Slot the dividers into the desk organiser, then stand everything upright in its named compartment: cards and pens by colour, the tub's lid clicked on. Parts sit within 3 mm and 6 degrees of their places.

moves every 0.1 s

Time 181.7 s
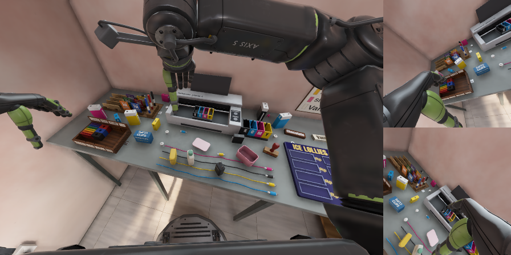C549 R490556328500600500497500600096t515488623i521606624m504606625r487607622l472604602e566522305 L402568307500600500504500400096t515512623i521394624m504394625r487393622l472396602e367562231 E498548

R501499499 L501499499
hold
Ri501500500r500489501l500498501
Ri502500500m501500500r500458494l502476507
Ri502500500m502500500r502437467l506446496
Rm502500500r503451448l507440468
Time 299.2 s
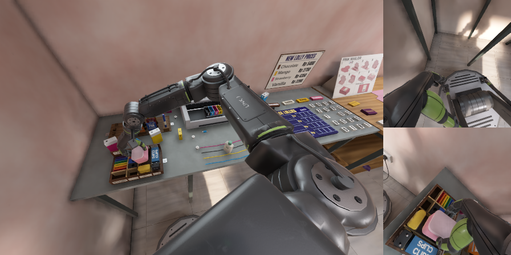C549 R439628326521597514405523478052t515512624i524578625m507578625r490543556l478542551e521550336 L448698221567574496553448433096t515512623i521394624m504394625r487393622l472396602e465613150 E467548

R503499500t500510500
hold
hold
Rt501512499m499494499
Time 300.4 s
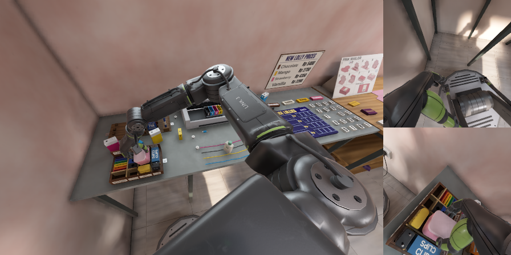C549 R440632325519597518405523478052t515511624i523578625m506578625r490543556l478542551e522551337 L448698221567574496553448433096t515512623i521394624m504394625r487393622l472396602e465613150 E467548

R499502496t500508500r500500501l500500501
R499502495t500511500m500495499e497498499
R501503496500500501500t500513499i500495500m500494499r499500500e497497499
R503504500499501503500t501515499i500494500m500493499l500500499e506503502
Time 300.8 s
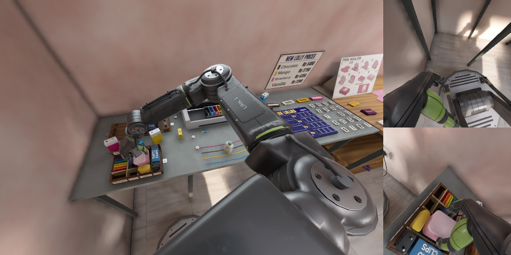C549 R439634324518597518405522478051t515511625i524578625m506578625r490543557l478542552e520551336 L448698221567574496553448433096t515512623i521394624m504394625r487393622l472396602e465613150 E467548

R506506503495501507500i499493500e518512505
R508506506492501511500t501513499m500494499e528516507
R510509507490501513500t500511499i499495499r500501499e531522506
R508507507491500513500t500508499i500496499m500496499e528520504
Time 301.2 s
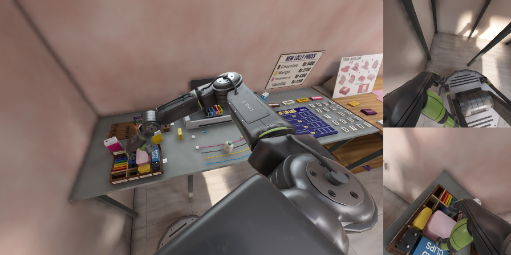C549 R442638326503600506403504478051t515511625i523578625m506578625r490543556l478542551e530558339 L448698221567574496553448433096t515512623i521394624m504394625r487393622l472396602e465614150 E467548

R505504505495500508500t500507499i500497499r500500501l501500501
Ri500497500
Rt500511500i500495500m500495499
Rt501513499m500494498
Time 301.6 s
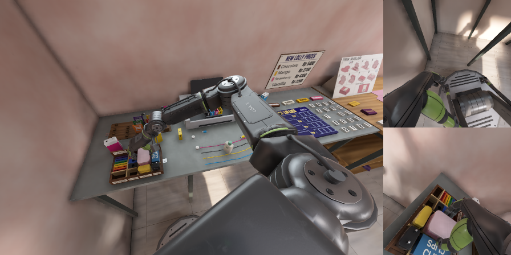C549 R442638327498600503403499478052t515511624i524578626m506578625r490543557l478542552e535560339 L448698221567574496553448433096t515512623i521394624m504394625r487393622l472396602e465613150 E467548

Rr500500499
Rt500510499m500495499l500500499
Rt500504500i500498500m500498500
R500500500t500499500i500501500m500500501r500500501l500500501
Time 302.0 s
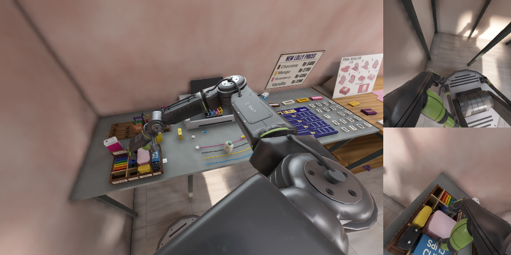C549 R442638327498600503403499478053t515511625i524579626m506579625r490543556l478542551e535560339 L448698221567574496553448433096t515512623i521394624m504394625r487393622l472396602e465613150 E467548

Rt500497500i500503500m500502500r500500501l500500501
Rt500496500i500505500m500504500
R502493500t500496500m500504500
R505485501500501500500t500504500i500497500m500497500r500498506l501498505
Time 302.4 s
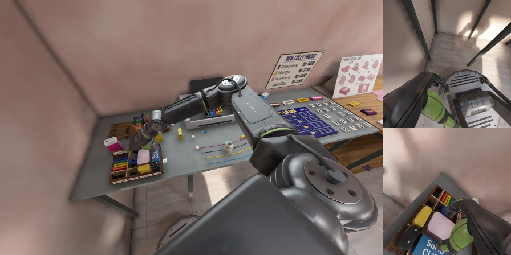C549 R443637327498600503402499478061t515507625i524583626m507582626r490542558l478542552e535560339 L448698221567574496553448433096t515512623i521394624m504394625r487393622l472396602e465613150 E467548

R515480505500505500500t500513500i500490500m500495500r500498509l501497508
R529481510500508500500m500495500
R541486515500511500500t500505500m500495500
R547492517500513500500t500503500m500495500e548492498
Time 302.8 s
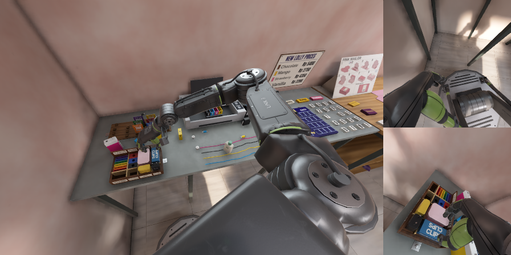C549 R456630332499600503400499491041t515518625i524573626m506575626r490541566l479539560e548555340 L448698221567574496553448433096t515512623i521394624m504394625r487393622l472396602e465613150 E467548

R550497518499514500500t500504499i499496499m500497499r500500499l500500499e551495494
R551499519499515500500t500501500i500499500m500499500r500499500l501500500e551498490
R551500519500515500500t500501500e551499486
R551500519500514499500
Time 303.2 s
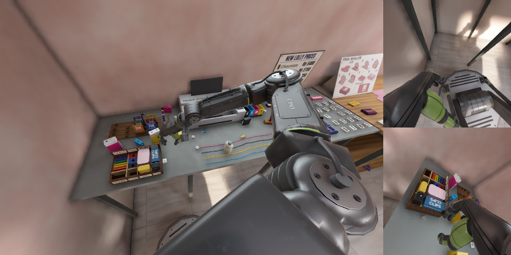C549 R478630340499600503401498513037t515521624i524572626m506573625r490540566l479539560e570554335 L448698221567574496553448433096t515512623i521394624m504394625r487393622l472396602e464613150 E467548

R550499519499514499500i500501500
R550499519500514500500
R551499519500515500500
R551499519500515499500
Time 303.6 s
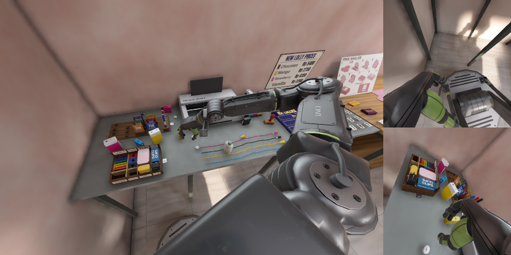C549 R500629348499600503406498534037t515521624i524573626m506573625r490540566l479539560e590555325 L448698221567574496553448433096t515512623i521394624m504394625r487393622l472396602e464613150 E467548

R550499519499514499500
R549500519499514500500
R550500520500515500500
R550499520500515500500
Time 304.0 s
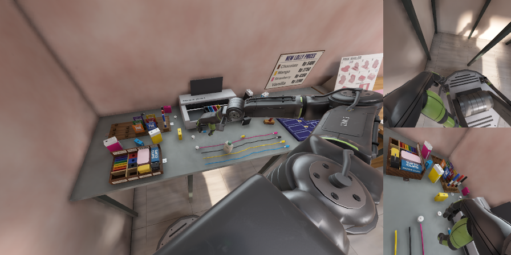C549 R522629356499600502416498554037t515521624i524573626m506573625r490540566l479539560e604555312 L448698221567574496553448433096t515512623i521394624m504394625r487393622l472396602e464613150 E467548

R550499519500514499500
R549499519500514499500
R550499520500515500500e515503474
R550499520500514500500e513504475
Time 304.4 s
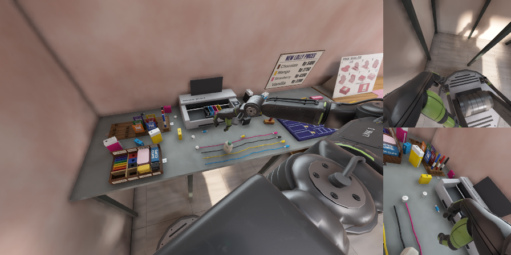C549 R544629364500600502429498571037t515521624i524573626m506573625r490540566l479539560e612556300 L448698221567574496553448433096t515512623i521394624m504394625r487393622l472396602e464613150 E467548

R550499519500514500500e510506479
R549499519500515500500
R549500519499515499500
R550499520499514499500
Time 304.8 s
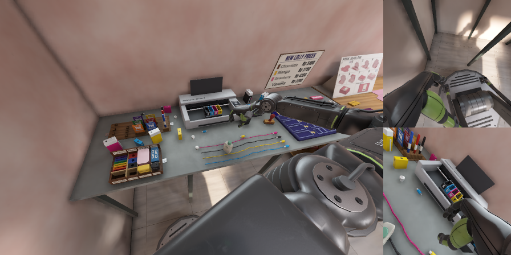C549 R566629372500600501446499584037t515521624i524573626m506573625r490540566l479539560e616557292 L447698221567574496553448433096t515512623i521394624m504394625r487393622l472396602e464613150 E467548

R550499521500514500500
R550499520500515500500e502503494
R549499520500515500500e501505496
R549499520500515499500
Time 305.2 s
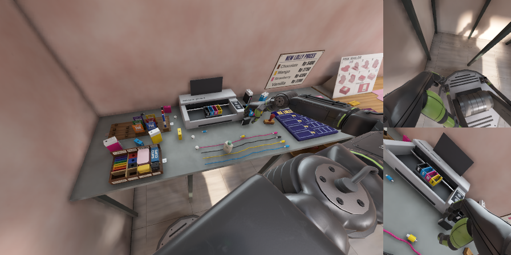C549 R588629381499600501466499594037t515521624i524573626m506573625r490540566l479539560e617558289 L447698221567574496553448433096t515512623i521394624m504394625r487393622l472396602e464613150 E467548

R550499520500515499500
R550499519500514499500
R550499520500514500500
R549499520500515500500
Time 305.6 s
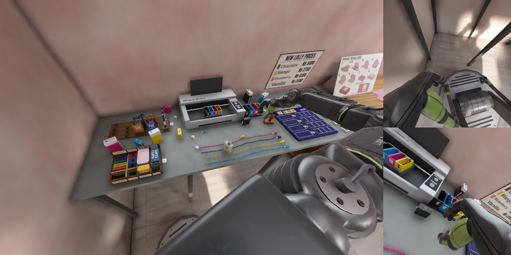C549 R610629389499600500487500599037t515521624i524573626m506573625r490540566l479539560e616558293 L447698221567574496553448433096t515512623i521394624m504394625r487393622l472396602e464613150 E467548

R548499520500514499500
R546500518500513499500
R537499515500511500500
R526498511500508499500
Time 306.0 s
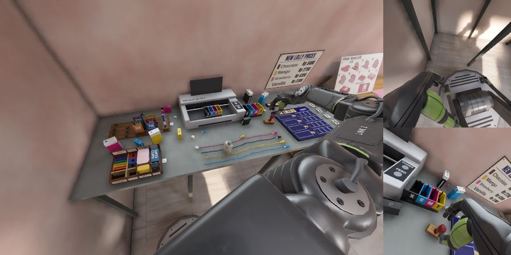C549 R628629395499600500505500600037t515521624i524573626m506573625r490540566l479539560e611557302 L447698221567574496553448433096t515512623i521394624m504394625r487393622l472396602e463613150 E467548

R513499506500505499500
R504499502
hold
hold
hold
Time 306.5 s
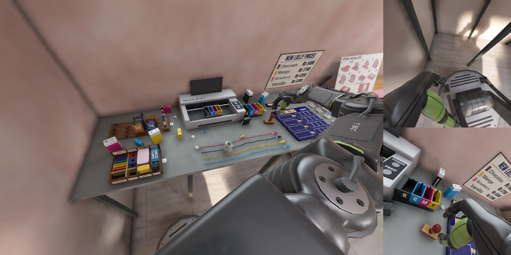C549 R631629396500600500508500600037t515521624i524573626m506573625r490540566l479539560e609556305 L447698221567574496553448433096t515512623i521394624m504394625r487393622l472396602e463613150 E467548

hold
R497499499
R496498499
hold
hold
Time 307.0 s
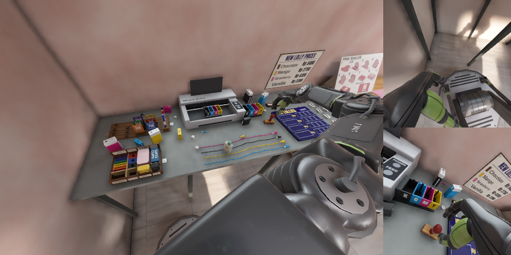C549 R631629396500600500508500600037t515521624i524573626m506573625r490540566l479539560e609556304 L447698221567574496553448433096t515512623i521394624m504394625r487393622l472396602e463613150 E467548

hold
R498507499t500504499i500497499m500498499
R498516498t501511498i499494499m500495499r500501498l500501498
R499520498t500504499i500497499m500498499r500501499l500500499
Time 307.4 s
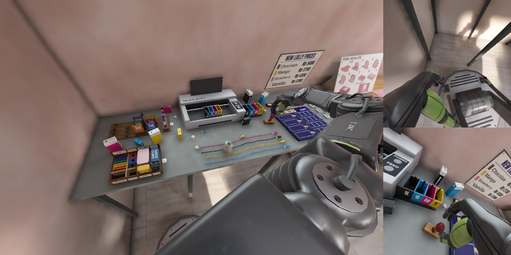C549 R630634396500600500508500600027t516527623i523569625m506570625r490540565l479539559e608557306 L447698221567574496553448433096t515512623i521394624m504394625r487393622l472396602e463613150 E467548

R499518499t500509498i499495499m500495499r500500498l500500498
R498514500t499500502i500497501m500496501r500500501l500500501
R498510500t499500501i500498501m500497501
R499505499t500494501i501503501m500497501
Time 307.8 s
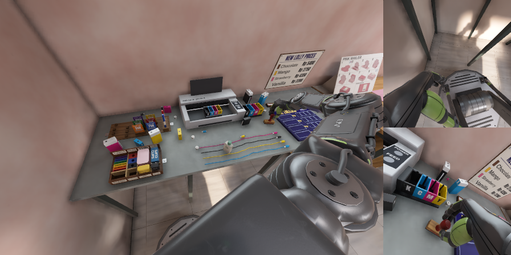C549 R631640396500600500507500600023t515528624i523566625m506566625r490540566l479539559e605557310 L447698221567574496553448433096t515512623i521394624m504394625r487393622l472396602e463613150 E467548

R499501499t500503499i500498499m500498499
Rt501515496i499492498m500494497r500500498l500500498
Rt500504500i500495500m500497500r500499500l501500500
Ri500501500m500499500
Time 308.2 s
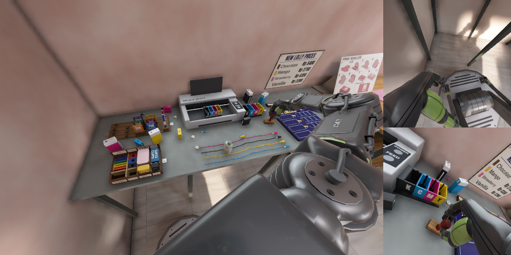C549 R631640396500600500508500600019t515530624i524565625m506564625r490540565l479539559e605558310 L447698221567574496553448433096t515512623i521394624m504394625r487393622l472396602e463613150 E467548

Rt501510497i499495498m499495498r500500499l500500499
R498496500t503522492i498490497m499491496r500500497l500500497
R497489500500499500500t502518494i499492498m500493497
R495480499i499491498m500493498r500500497l501501497
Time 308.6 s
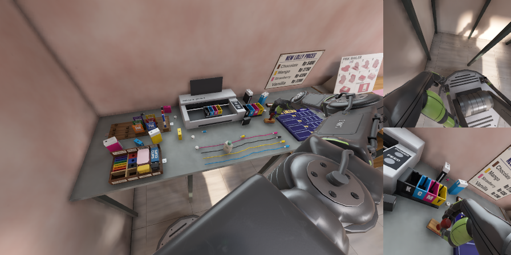C549 R630638396500600500507500600016t515533623i524565625m506562624r490540563l479539556e606557309 L447698220567574496553448433096t515512623i521394624m504394625r487393622l472396602e463613150 E467548

R490475496t501515495i499490497r500500497
R484472494l500501498
R476473492500499499500r500500497l500500498e514496477 Le500500500
R467477490500498499500t502518494i498489497m500492497l500500498
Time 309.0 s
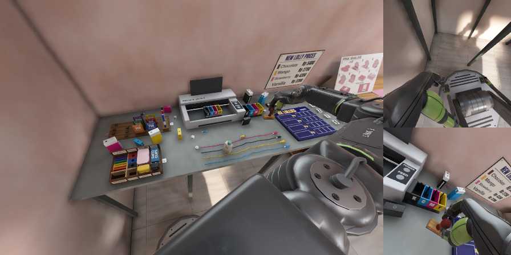C549 R622627393500600500506500600016t515532623i524564625m506562624r490540559l479540554e612556299 L447698221567574496553448433096t515512623i521394624m504394625r487393622l472396602e463613150 E467548

R459482487t502521492i498488496m500490496r500501497l500501498
R454486487500499500500t503524491i498487495m500489495l500501498
R451491486500498500500
R450494485i498487496r500501499l500501499
